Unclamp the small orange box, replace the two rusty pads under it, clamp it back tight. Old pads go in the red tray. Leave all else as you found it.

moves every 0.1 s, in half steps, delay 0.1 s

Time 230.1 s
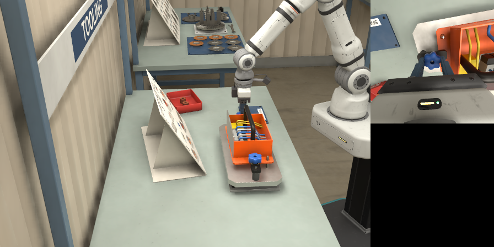C528 R551697632500600500473500404040e620577646

R500500500500628500500
R500500500500628500500
R500500500500628500500
R500500500500628500500
R500500500500628500500
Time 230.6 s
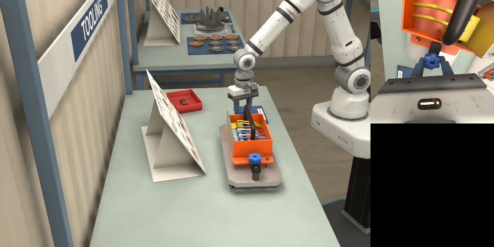C528 R551697632500600500402500481040e620577646

R500500500500628500500
R500500500500628500500
R500500500500628500500
R500500500500610500500
R500500500500566500500
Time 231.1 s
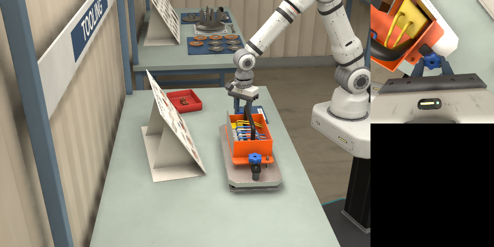C528 R551697632500600500439500579040e620577646

hold
hold
hold
R500500500500500500515
R500500500500500500509
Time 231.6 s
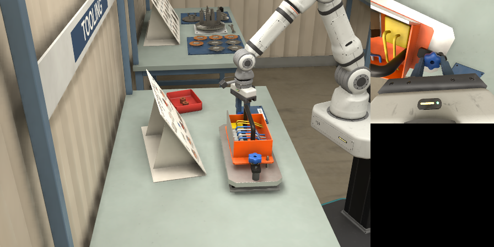C528 R551697632500600500454500589041e620577646

hold
hold
R502500500500482500500
R502500500500436500500
R500500500500394500500
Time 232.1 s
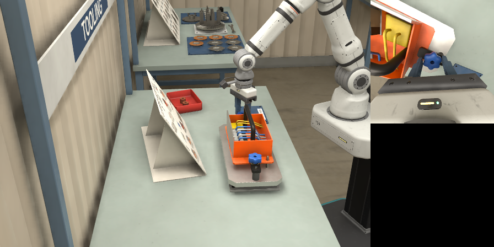C528 R551697632500600500440500580049e620577646

R500500500500374500500
R500500500500372500500
R500498500500372500500
R500498500500372500500
R500500500500372500500
